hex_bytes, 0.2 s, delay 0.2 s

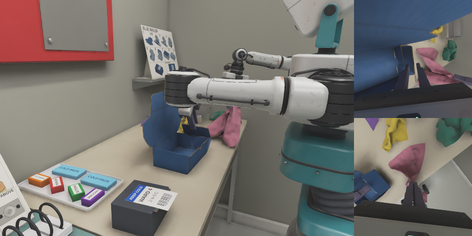R 279 251 1162, -12 99 -9, 95 14 29, 3. L 86 306 1008, 23 80 55, 31 -60 74, 24. Base. Camera 429, 1 27 96, 100 -3 0

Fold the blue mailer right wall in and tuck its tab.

91B87B6877F0816916FFF8205DB6F89BF86D81BC78800800800
